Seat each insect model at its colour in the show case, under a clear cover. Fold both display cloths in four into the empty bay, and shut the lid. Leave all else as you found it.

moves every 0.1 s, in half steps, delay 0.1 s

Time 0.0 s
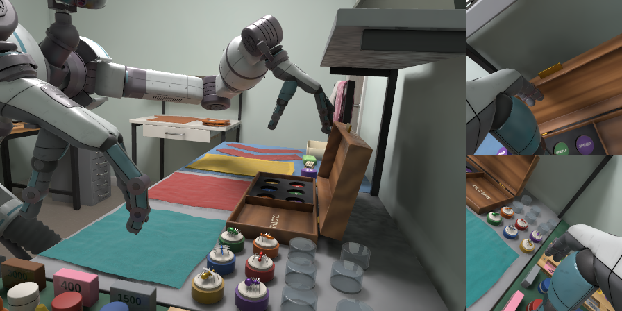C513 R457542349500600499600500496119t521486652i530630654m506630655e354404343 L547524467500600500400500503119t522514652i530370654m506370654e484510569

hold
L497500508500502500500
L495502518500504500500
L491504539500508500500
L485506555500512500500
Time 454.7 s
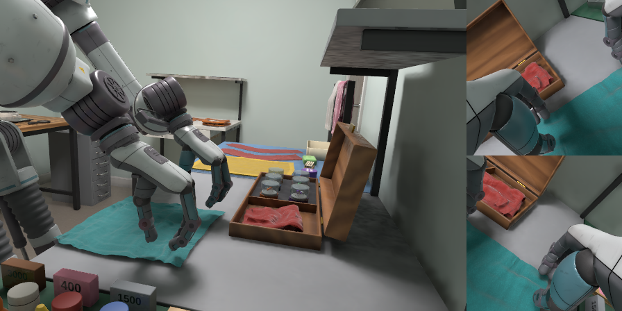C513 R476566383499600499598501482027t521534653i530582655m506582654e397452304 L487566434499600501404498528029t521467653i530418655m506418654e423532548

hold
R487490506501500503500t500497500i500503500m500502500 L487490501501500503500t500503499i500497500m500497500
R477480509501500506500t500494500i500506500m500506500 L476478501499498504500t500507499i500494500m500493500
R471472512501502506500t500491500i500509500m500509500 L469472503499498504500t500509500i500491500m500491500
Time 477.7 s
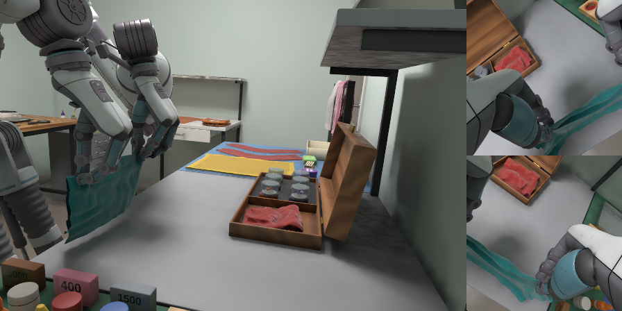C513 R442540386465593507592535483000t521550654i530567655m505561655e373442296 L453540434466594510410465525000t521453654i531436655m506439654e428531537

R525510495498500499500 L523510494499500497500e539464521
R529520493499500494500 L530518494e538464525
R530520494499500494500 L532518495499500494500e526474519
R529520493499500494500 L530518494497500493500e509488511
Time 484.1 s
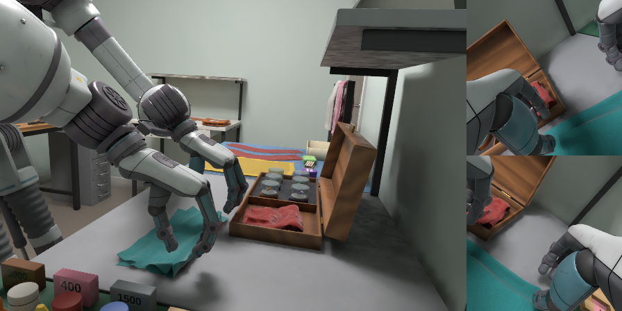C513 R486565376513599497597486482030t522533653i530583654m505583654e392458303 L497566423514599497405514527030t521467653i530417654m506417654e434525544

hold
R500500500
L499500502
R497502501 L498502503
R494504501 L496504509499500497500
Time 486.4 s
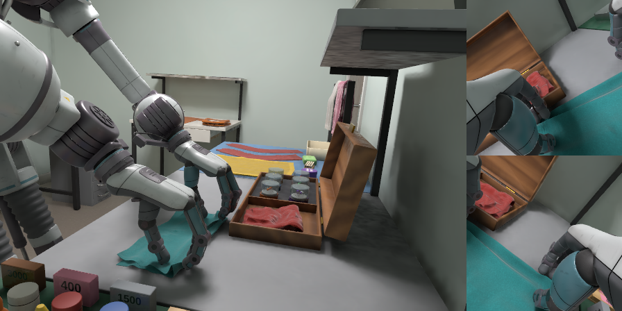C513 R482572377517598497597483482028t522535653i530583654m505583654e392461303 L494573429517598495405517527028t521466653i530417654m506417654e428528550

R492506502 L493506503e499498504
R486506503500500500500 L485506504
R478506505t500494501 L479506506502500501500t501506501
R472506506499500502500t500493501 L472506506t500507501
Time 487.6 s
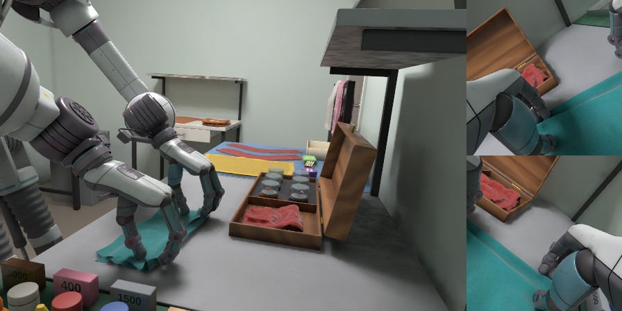C513 R472572380514599497597486482030t521533653i530583654m505583654e387461302 L483573432511599497404511527030t522467653i530417654m506417654e425529553

R496508499501500506500 L500510500506500516500t500500501i500501500m500501500
L497510501506500513500t501492498i500505499m500502499
R496508499501500503500 L497510501503500509500t501488497i500508498m500504499
Lt501493498i500505499
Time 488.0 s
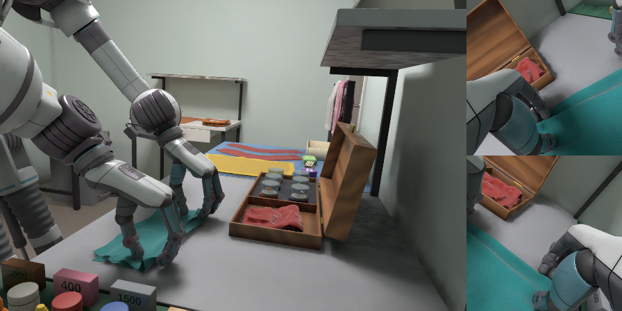C513 R471572380511599498598489482031t521532653i530583654m505583654e388459302 L482574432500600500404500527024t522463652i530420654m506418654e428528551

Lt500499500i500501500m500501500
Rt500494501 Lt499503501i500498501m500499501
Lt499504501i500497501
Lt500504501
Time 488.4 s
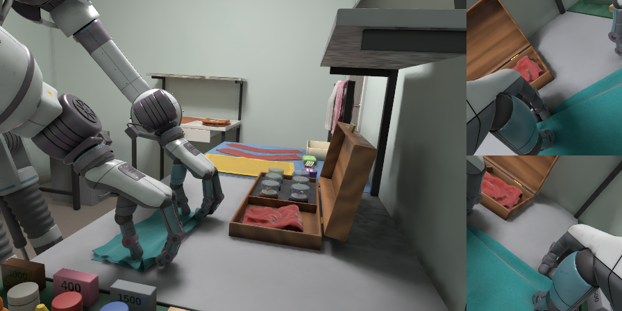C513 R471572380510599498598490482031t521531653i530583654m505583654e388459302 L482574432500600500404500527018t522460652i530423653m506421653e428528551

Rt500495502 Lt500503501i500497501
Lt500503501m500499501
Li500497501
Rt500495501
Lt499509500
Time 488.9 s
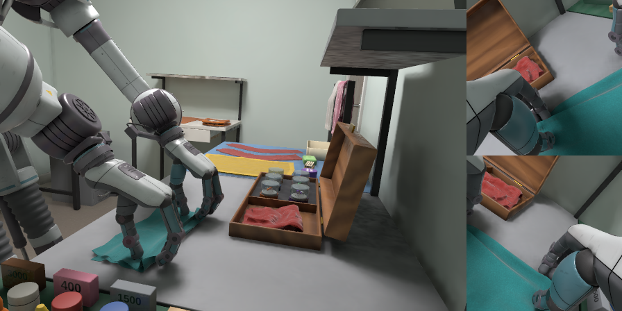C513 R471572380510599498598490482030t521532654i530583654m505583654e388459302 L482574432500600500404500527021t522462652i530422654m506420653e428528551

Rt500495500 Lt498512501
Lt499512501
Lt499512501
Lt499512500
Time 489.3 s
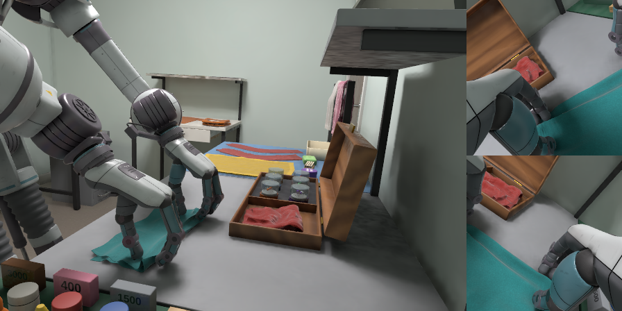C513 R471572380510599498598490482030t521532654i530583654m505583654e388459302 L482574432500600500404500527030t520471653i530422654m506420653e428528551

Lt499512500
Rt500496500 Lt499512500
Lt498510500
hold
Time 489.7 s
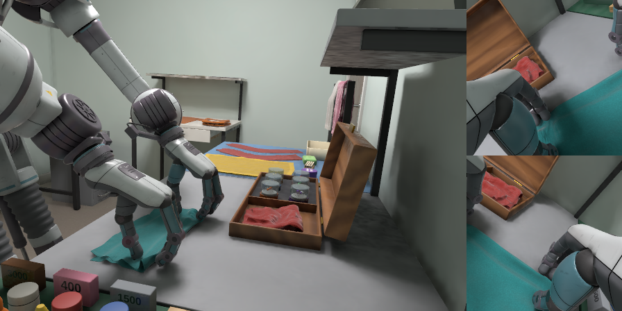C513 R471572380510599498598490482031t521532653i530583654m505583654e388459302 L482574432500600500404500527043t519484653i530421654m506421653e428528551

Lt499505500
Rt500497501 Lt499504500
Lt499504500
Lt499504500
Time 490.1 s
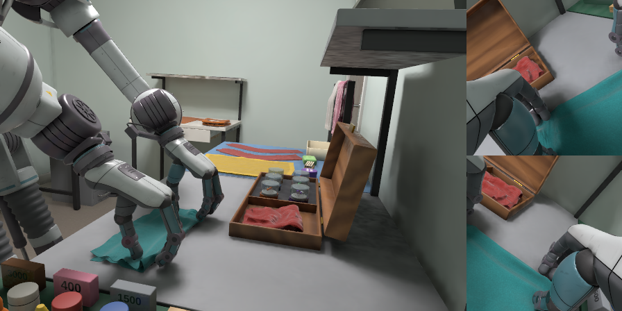C513 R471572380510599498598490482031t521532653i530583654m505583654e388459302 L482574432500600500404500527050t518491653i530421654m506421653e428528551

hold
Lt499503500
hold
Lt499503500
Rt500497501 Lt500503500
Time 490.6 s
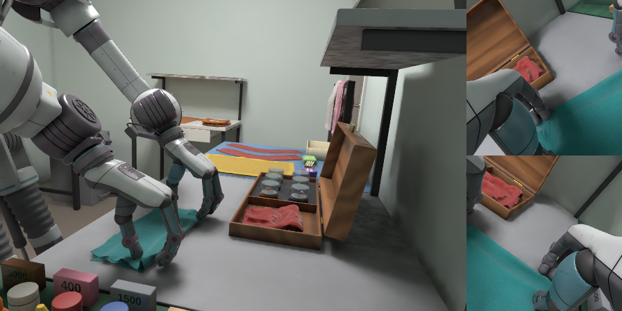C513 R471572380510599498598490482030t521532653i530583654m505583654e388459302 L482574432500600500404500527055t516496653i530421654m506421653e428528551

R500504500 L500504500
R500498500 L500498500
R500488500t501497501 L502488501t500501500
R500476500t501499501 L502476501
R500468500t500502500 L500468500
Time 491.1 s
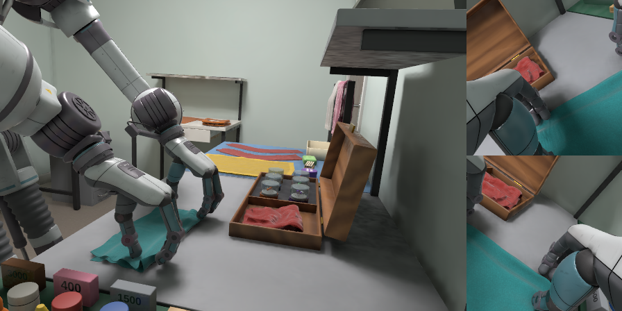C513 R471571380510599498598489482033t522530654i530583654m505583654e388459302 L483572432500600500404500527058t517498653i530420654m506420654e428528551

R500472500t500503499 L497472501
R500482500 L498482499e510490499
R500492500 L500492500
hold
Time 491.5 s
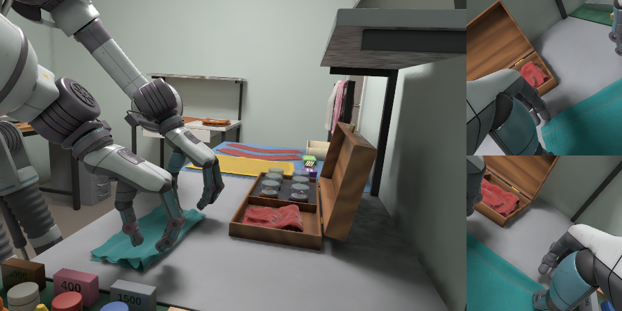C513 R471566380511599498598489482030t522533653i530583654m505583654e385457301 L482567432500600500404500527059t516499653i530420654m506420654e430526551

hold
hold
R498496499500498500500 L498496499500504500500t505500500i500492500m500492500
R497492498500496500500 L496494499500510500500t505496500i500489500m500489500
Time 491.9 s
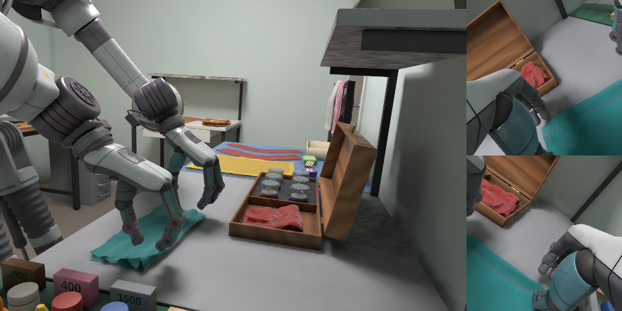C513 R471565380511599498598489482030t522533653i530583654m505583654e385456301 L483567432499600500404499527059t517499653i530419654m506419654e431526551

R495486497501494498500 L493488500500520500500t504493500
R495480497501492498500 L489486502500526500500t501491500
R494476494499488497500 L488482504500530500500t500490500
R494474494499488497500 L486482503500532500500t500489500
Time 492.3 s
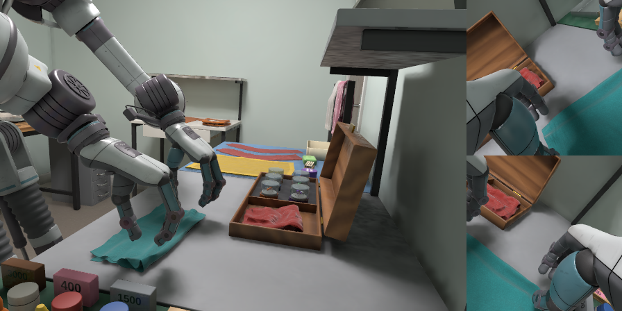C513 R470562379512599499598488487030t522533653i530583654m505583654e382454299 L481565432500600501409500540061t521490653i530409654m506409654e432523554

R494476491499488497500 L487480501498532499500t500489500
R497474493501488498500 L487480501498532499500t500493500
R494476494501488498500 L487482501500532500500t500494500e520468528
R494476494499488497500 L489484502500532500500t500498500i500501500e523464527
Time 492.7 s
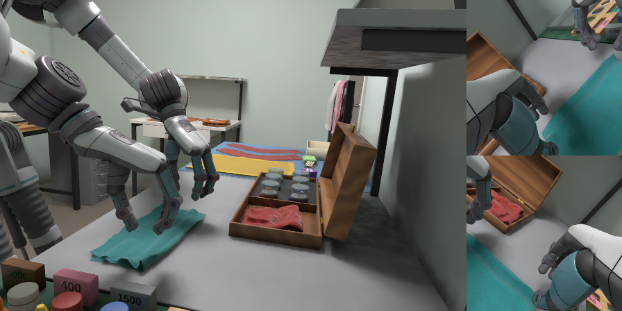C513 R469557378513599499599487495030t522533653i530583654m505583654e376451298 L478560432501600500420501560050t521479653i530409654m506409654e435519560

R496482495499490497500 L491490499499532502500t500494499i500504500m500502500
R498488496500492500500 L493496500499530502500t500498500i500500501m500500501
R499492497500492500500 L494502498499532502500t500495500i500502500m500501500
R499494497501492498500 L496502499499532502500t500501500i500498500m500499500
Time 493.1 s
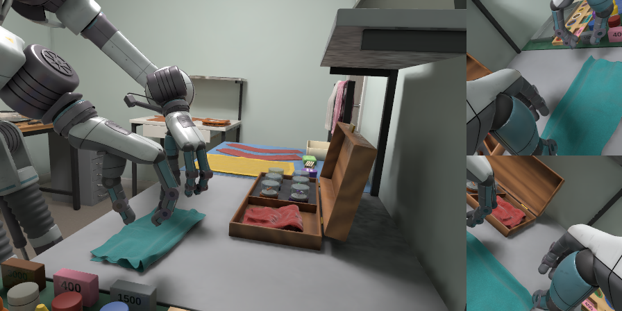C513 R468553377514599500599486502030t522533653i530583654m505583654e372448297 L476559432501600500435500576044t522475653i530410655m506409655e438512564

R498494496501492498500 L496502499500532500500
R497492498500492500500 L496502499500532500500
R497492498500490500500 L494502498500532500500
R497492498501490498500 L496502499501532503500
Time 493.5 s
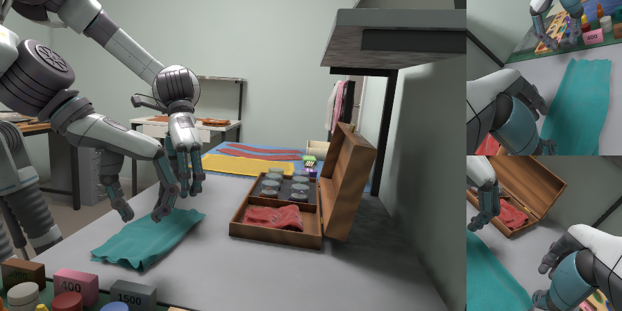C513 R468552377515599501599485508030t522533653i530583654m505583654e369446296 L475559432501600500454500589046t521475653i530409655m506409654e442507567

R498494496501492498500 L494502498501532503500
R499492497501492498500 L494502498499532502500
R499492497500492500500 L494502498500530500500
R498492496500492500500 L496502499500530500500e524468497
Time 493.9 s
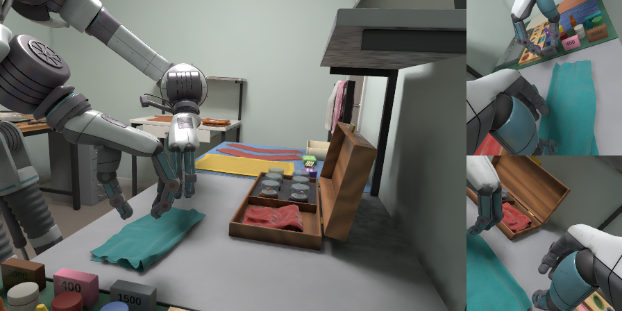C513 R468550376516599502598484514030t522533653i530583654m505583654e366445296 L474559432501600500474500597046t521475653i530409655m506409654e446502568

R498492496501492498500 L495502497500532500500
R498492496501492498500 L497500498500532500500
R498494499501492498500 L494502498501532503500
R498492499500492500500 L494500498501532503500
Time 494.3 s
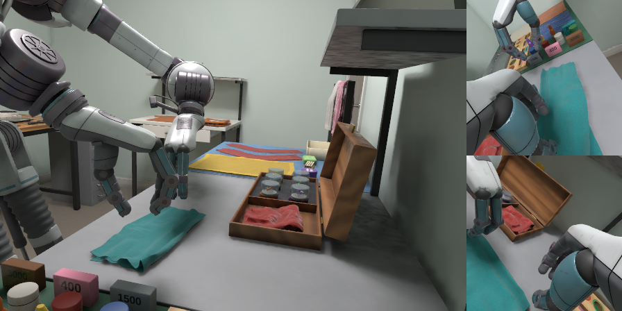C513 R467549375517599503597483519030t522533653i530583654m505583654e364444295 L473560431501600500496500600046t521475653i530409655m506409654e450496567

R499492497500492500500 L494502498502530501500
R499492497500492500500 L494502498500528500500
R497496498501494498500 L496502499500522500500
R497498498501496498500 L497500501500516500500
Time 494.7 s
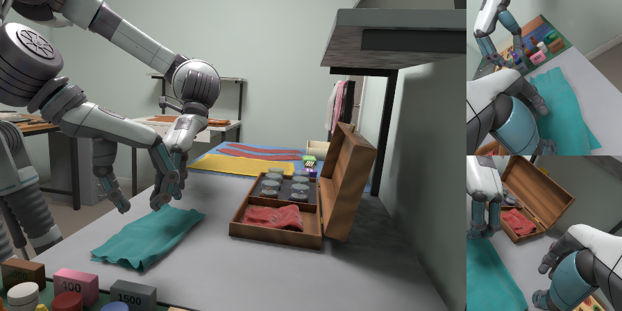C513 R467547375517599504595483525030t522533653i530583654m505583654e362443295 L472560431501600500517500599046t521475653i530409655m506409654e453493564

R498498499500498500500 L498500499
hold
hold
hold
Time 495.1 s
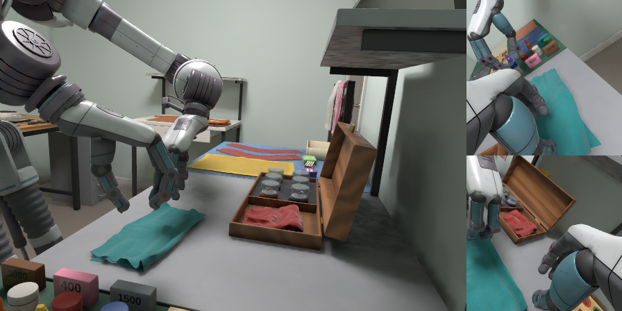C513 R467547375517598504595483526030t522533653i530583654m505583654e361442295 L472560431501600500522499598046t521475653i530409655m506409654e454493563

L500504500
L498508499
L498516499
L498520496
L498524496
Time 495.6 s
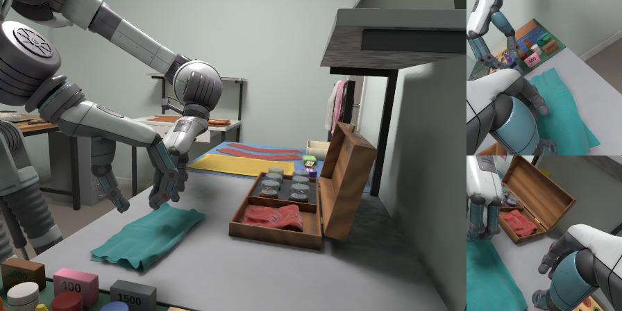C513 R467547375517598504595483526030t522533653i530583654m505583654e361442295 L472562431501600500521499598046t521475653i530409655m506409654e454493563

L496524495
L498524496
L498524496
L499526497
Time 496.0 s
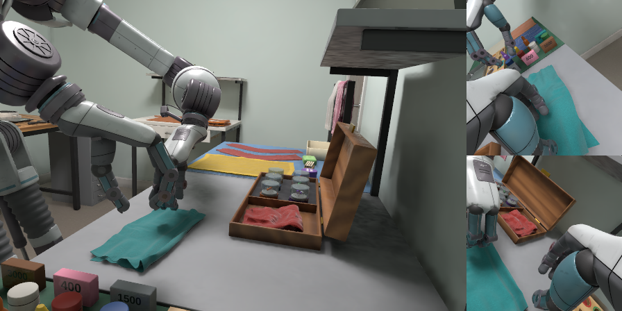C513 R467547375517598504595483526030t522533653i530583654m505583654e361442295 L471566430501600500522499598046t521475653i530409655m506409654e453496562

L500526500
L500524500
L500522500e501504496
L500518500
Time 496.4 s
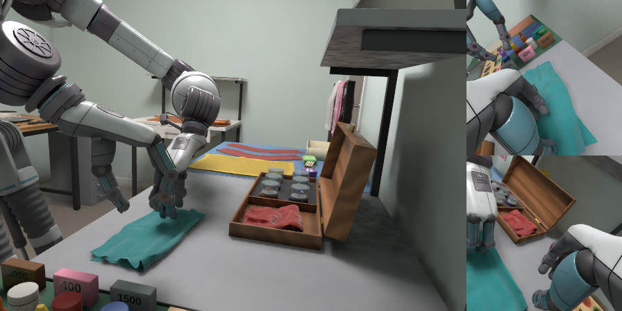C513 R467547375517598504595483526030t522533653i530583654m505583654e361442295 L471571430501600501522499598046t521475653i530409655m506409654e452498561

L500512500
hold
L500504500
R500502500 L500504500
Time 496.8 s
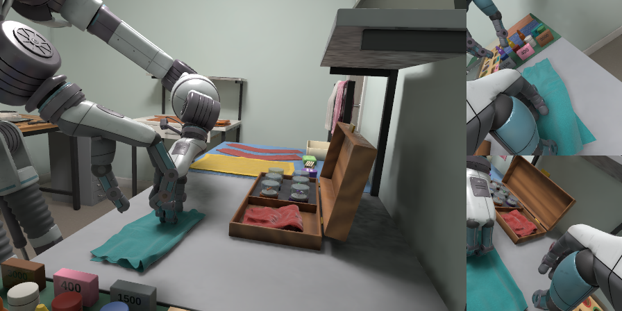C513 R467547375517598504595483526030t522533653i530583654m505583654e361442295 L471574430501600500521499598046t521476653i530409655m506409654e452498560

Lt500500501
hold
Lt500497500i500503500m500503500
Lt500494500i500505500m500505500
Lm500505500
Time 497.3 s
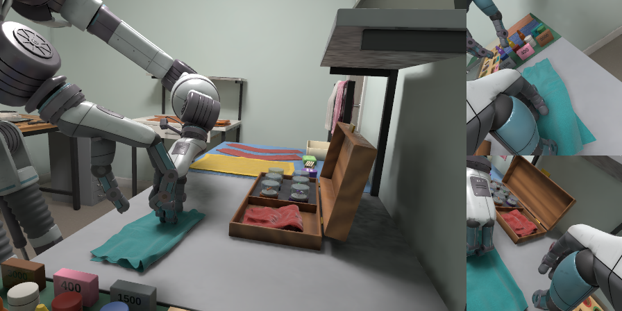C513 R467547375517598504595483526030t522533653i530583654m505583654e361442295 L471574429501600501521499598045t521475653i530410655m506409654e452498560

L500504500499502502500t500495500i500505500m500505500
Lt500495500i500505500m500505500
Lt500495500i500505500m500505500
L498506499500500500500t500494500i500505500m500505500
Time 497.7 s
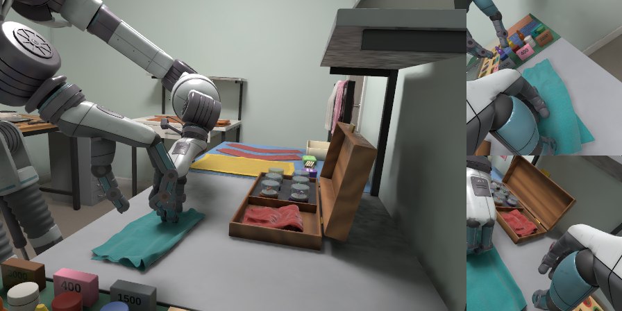C513 R467547375517598504595483526030t522533653i530583654m505583654e361442295 L471574430500600501522499598034t521471654i530416655m506416654e452498560

Lt500494500i500505500m500505500
Lt500494500i500505500m500505500
Lt501494500i500505500m500505500
Lt501493500i500506500m500505500
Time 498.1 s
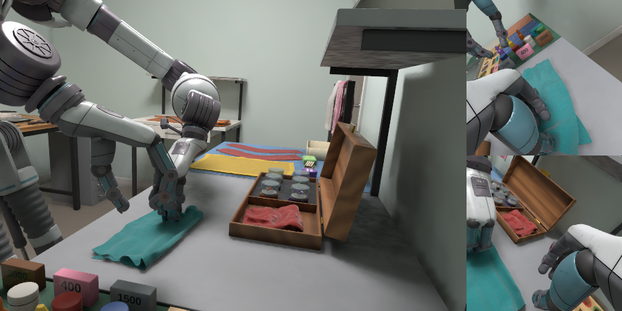C513 R467547375517598504595483526030t522533653i530583654m505583654e361442295 L471574429501600501522499598023t521465654i530422655m506423654e452498560

Lt501493499i500506500m500505500
Lt500493499i500506500m500505500
Lt500494500i500506500m500505500
Lt500495500i500507500m500505500
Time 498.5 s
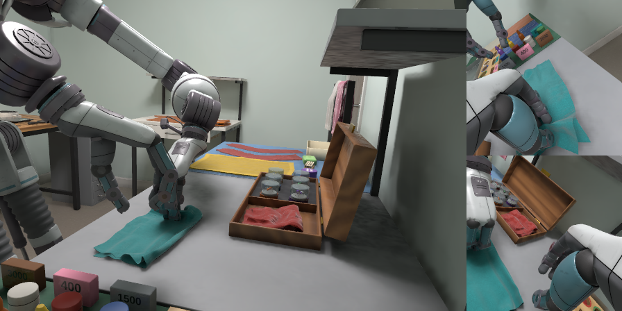C513 R467547375517598504595483526030t522533653i530583654m505583654e361442295 L471574429501600501522499598009t521458653i530429655m506429655e452498560

L501506503t500495500i500507500m500505500
Lt500494500i500508499m500505500
Lt500494500m500505500
Lt500497499m500501499
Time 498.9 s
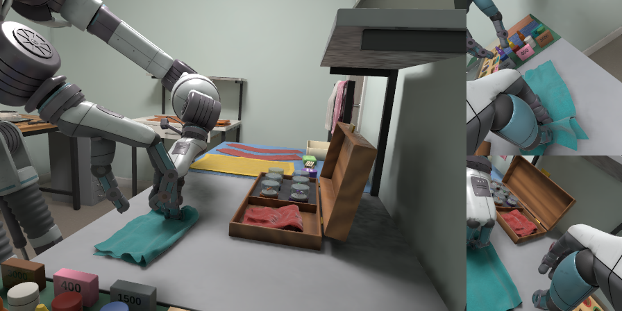C513 R467547375517598504595483526030t522533653i530583654m505583654e361442295 L471574429500600500522500598000t521454654i530434656m506435655e452498560

Lt501492497i500507497m500504498
Lt501488496i499510497m500505498
Lt501486497
hold
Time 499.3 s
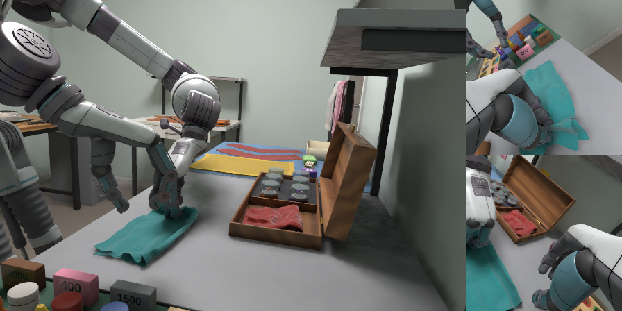C513 R467547375517598504595483526030t522533653i530583654m505583654e361442295 L471574429501600501522499598000t521454654i530436655m506438654e452498560

Lt501487496
L500506500
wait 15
L500502500t502484495i500513495m501504498
L500496500t502483495m501505498
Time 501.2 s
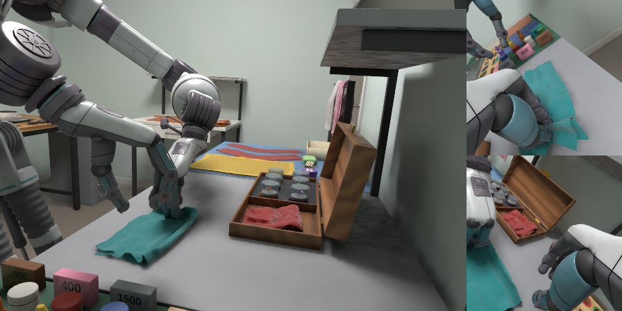C513 R467547375517598504595483526030t522533653i530583654m505583654e361442295 L471574429501600501522499598000t521453654i530435656m505438655e452498560

L499488497i499514495
L498478496
L498474496
L498472496t502482494
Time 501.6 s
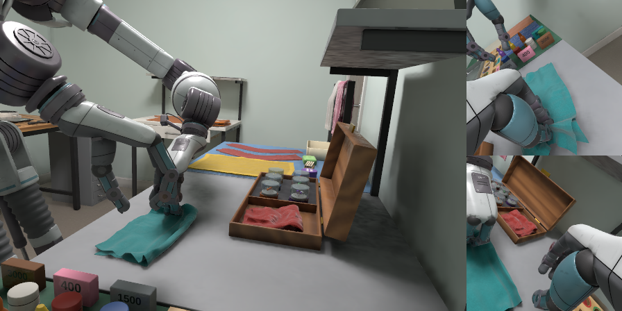C513 R467547375517598504595483526030t522533653i530583654m505583654e361442295 L471571429501600501522499598000t521453654i531436655m506439655e452498560

L499472494
L498472492
L499474490
L498474489
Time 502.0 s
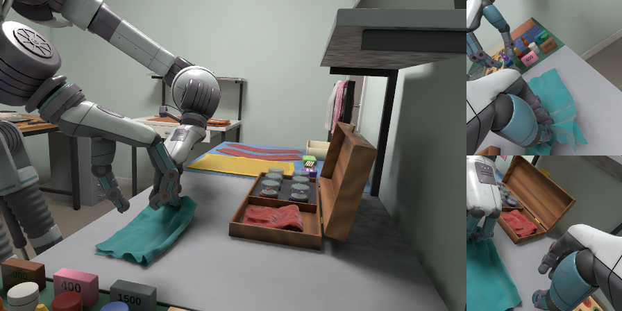C513 R467547375517598504595483526030t522533653i530583654m505583654e361442295 L470565428501600500522499598000t521453654i530436655m506439655e454496560

L497474491
L497474491
L498474492
L498476492
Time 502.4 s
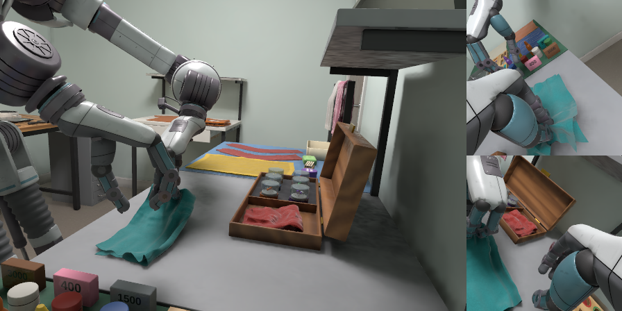C513 R467547375517598504595483526030t522533653i530583654m505583654e361442295 L470560426501600500522499598000t521453654i530436655m506439655e455494559

L499482494
L499488497
hold
L500498500
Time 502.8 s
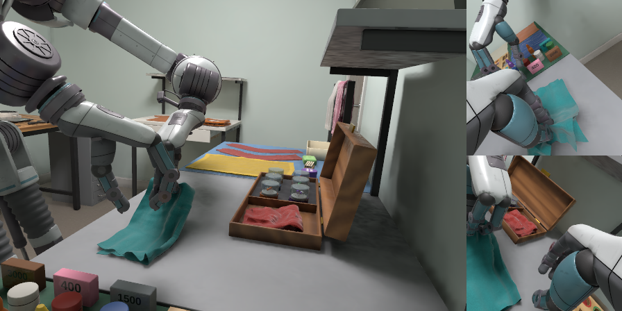C513 R467547375517598504595483526030t522533653i530583654m505583654e361442295 L470556425501600501522499598000t521453654i530436655m506439655e456493558

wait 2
L499494497
L501486496e507488497
L500474493500498500500e509482497
L500466493
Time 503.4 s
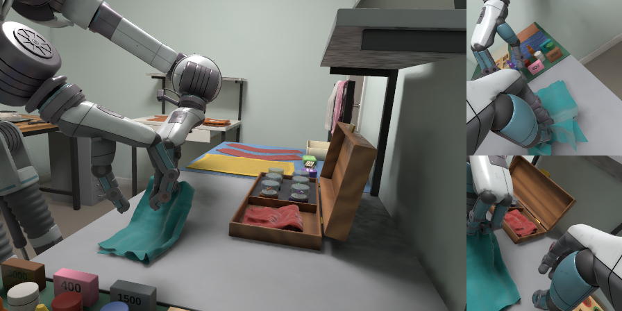C513 R467547375517598504595483526030t522533653i530583654m505583654e361442295 L470555424500600500522499598000t521453654i530436655m506439655e457492558

L497462491500498500500
L499460490500498500500
L501460488
L501460488499498502500
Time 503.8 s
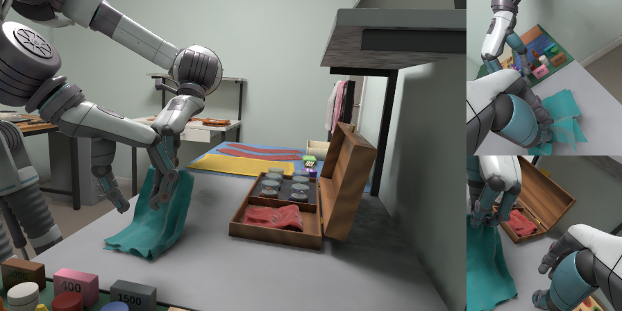C513 R467547375517598504595483526030t522533653i530583654m505583654e361442295 L470548423501600500520499598000t521453654i530436655m506439655e459488557

L498458489
L499458490500496500500
L504458493500490500500
L507460497500484500500
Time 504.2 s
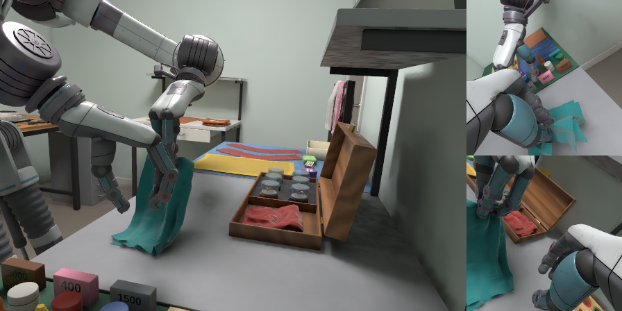C513 R467547375517598504595483526030t522533653i530583654m505583654e361442295 L470539420500600500519500598000t521453654i530436655m506439655e461485556

L511460502500480500500
L511458502500478500500e508478510
L513458502500476500500
L513460502500476500500
